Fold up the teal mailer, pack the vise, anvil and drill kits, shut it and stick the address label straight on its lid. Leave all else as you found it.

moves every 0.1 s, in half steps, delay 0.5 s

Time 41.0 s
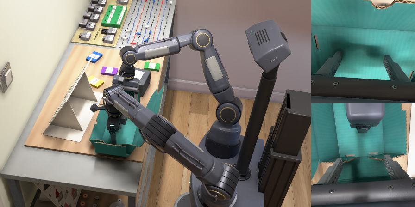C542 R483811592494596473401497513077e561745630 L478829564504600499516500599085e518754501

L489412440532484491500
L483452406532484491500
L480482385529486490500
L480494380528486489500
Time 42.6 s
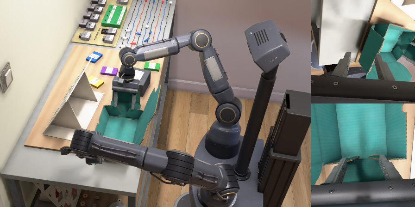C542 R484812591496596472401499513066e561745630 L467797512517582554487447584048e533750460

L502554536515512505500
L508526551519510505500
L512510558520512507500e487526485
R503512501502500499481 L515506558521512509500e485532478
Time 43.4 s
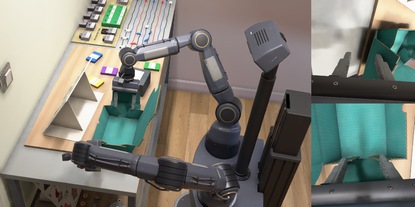C542 R484812591496596472401499513066e561745630 L467814521519577561498438579048e528756457

R501530495500500496462 L507494537468500504500
R503528494501498493500 L507500533466500505500
L506504531465500504500
L507510528465500504500
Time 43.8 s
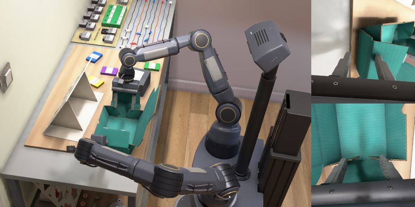C542 R484812590496596472401499513063e560745629 L469814532520572567509431572048e525762454

L506518522461502499500
L504526511456504495500
L503532505455504493500
L502534499456502495483
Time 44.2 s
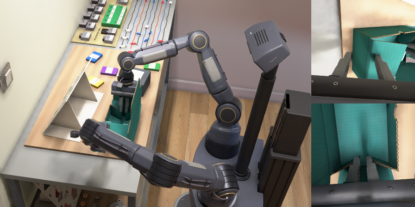C542 R483816589498596472401502513010e558747629 L470813540517584552511446583048e523757463

L501530490460500498500
L501524481464500502460
L499514473471500502460
L495512464480498502500
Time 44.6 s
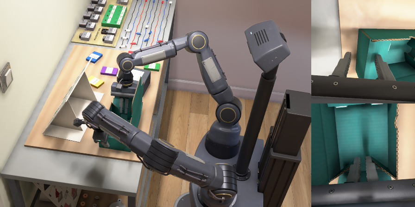C542 R483817588499596472401502512010e557747629 L471814544517593532513466593048e520756476

L493514467488498500500
hold
hold
L498514480
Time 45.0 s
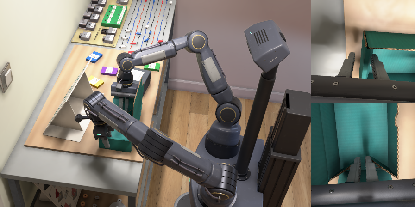C542 R483817588499596472401502512009e557747629 L471820545519598503514494599026e516757488

hold
hold
hold
hold
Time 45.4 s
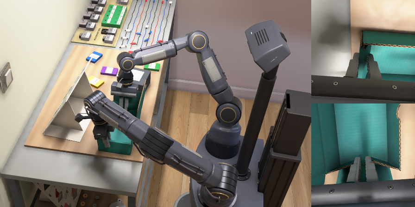C542 R483816588498596471401502512009e558747629 L471819542519598500515498599015e516757488

hold
hold
hold
hold
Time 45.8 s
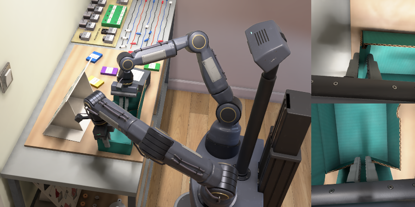C542 R483816588498596471401502512009e558747629 L471819542519598500515497599015e516757488

L501508493488498500521
L504504502493498499500
L504510507
L503516505
L504518502
L503518501493498499493
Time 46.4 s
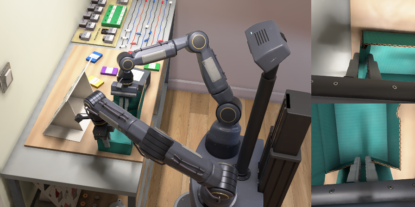C542 R483816588498596471401502512009e558747629 L471819542519598500515497599015e516757488

L501516495488498500493
L500510488487498501490
L500498488492498502466
hold
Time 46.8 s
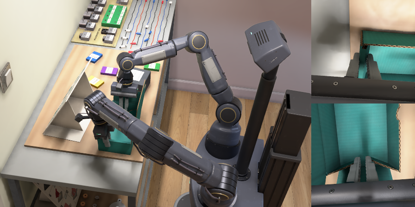C542 R483816588498596471401502512010e557747629 L471819543519598500514497599014e516757488

hold
L501500495496500500500
hold
hold
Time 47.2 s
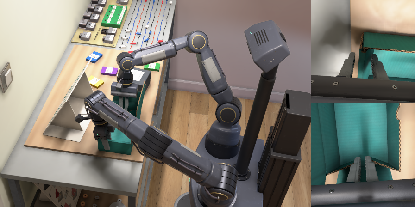C542 R483816588499596471401502512009e558747629 L471822542519598495514502599025e516757490

hold
hold
L500500496496500500524
hold
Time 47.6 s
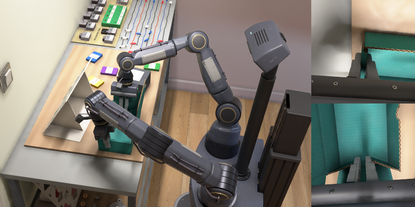C542 R483816588499596471401502512010e558747629 L471821542518598496513502599008e516757490

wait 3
R504514502
L504498500497494499508
L508496502495482499500
L512496505489464497512
L515494503484446496500
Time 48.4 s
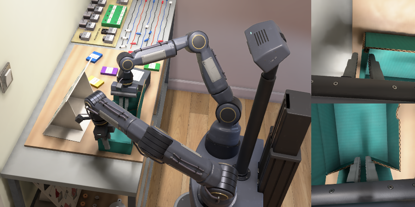C542 R483816588499596471401502512010e558747629 L471821542519598495513503599028e516757490

R505518509 L519494501478434494529
R508524518 L522488499474430492500
R510526522 L522484499473430493500
R508526518502500496500 L521480497470430492500
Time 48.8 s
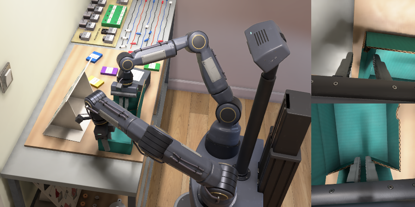C542 R483816588499596471401502512010e558747629 L472821542519598494508505600040e516757491

L520478498469430495500
L514476501469432499500
L511484503472436504500
L506498506474440508500
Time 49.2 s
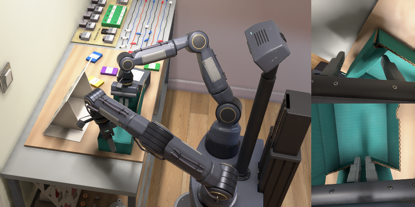C542 R483816588498596471401502512009e558747629 L475819542527596490466519592081e517756495

L502504496479450507500
L497500483484466504500
R505522509 L496496477489480504500
L494496478
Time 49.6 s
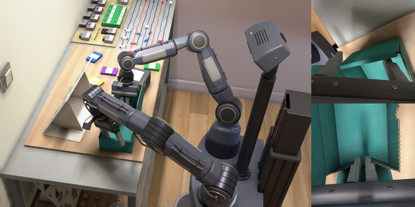C542 R484817590499596470401502512009e558747630 L479815542537592486428538559082e517755500

L495498482495496503500
hold
hold
hold
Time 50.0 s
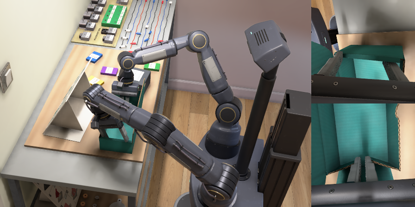C542 R484816590498595470401502512008e558747630 L480815544538591487413540527082e518755502

hold
hold
hold
L503502498
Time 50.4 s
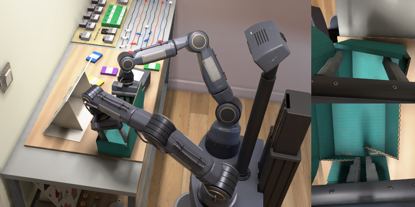C542 R484819591500596471401503512010e558748630 L479815541538591486411540522081e519754501

hold
hold
hold
L502488483503518501500
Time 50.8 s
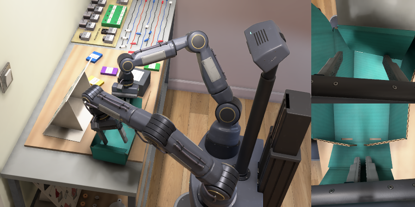C542 R484819591500596472401503512010e558747630 L479815541537592485411540522081e519754501

L500476463505540504497
L493476451508556507500
L487488450508562507491
L480502461510570506500
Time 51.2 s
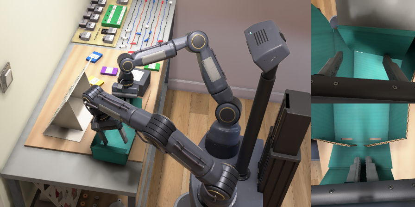C542 R484819591500596472401503512010e558747630 L479815541537592485411540522081e519754501

L481510479509572504500
L488510491505548501500
L496506498503520501500
hold
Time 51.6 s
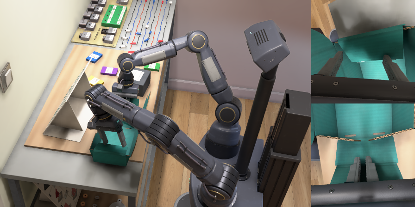C542 R484819591500596472401503512010e558747630 L478811534529593480420536548081e522751497

hold
L500500496504510500500
L495500491511524499500
L489504488522542494500
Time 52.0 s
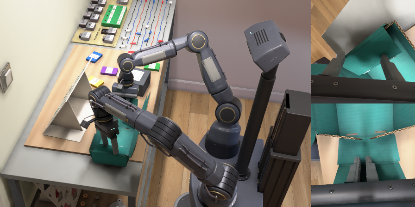C542 R484819591500596472401503512010e558747630 L475813530518595475445531578072e523749493

L483510487536556491490
L480516489545562490500
L477520492546562492476
L482522497539554496500
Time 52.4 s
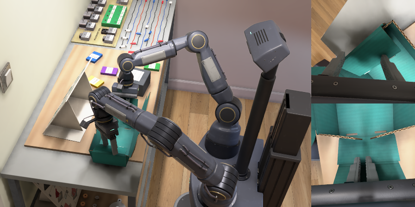C542 R484819591500596472401503512010e558747630 L474813529517596477449529581073e524749492

R500496500 L487522505530544499485
R498482501500502504500 L496520530515528498500
R495462503504502507500 L504518551
R496436505512502505500 L510516559496502498500
